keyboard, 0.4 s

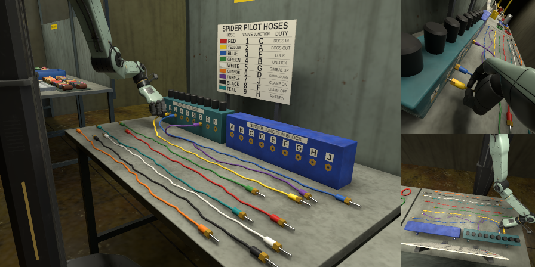R -210 362 1492, 11 98 15, 60 5 -79, 0, tips 22 51 130, 25 71 131, 8 52 89, -13 48 79. Base. Camera 415, 0 29 96, 100 0 0

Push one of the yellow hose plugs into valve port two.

> d7 w7 thumb 3 15 -11 index 4 -17 -10 middle 0 0 -6 ring 0 0 -5
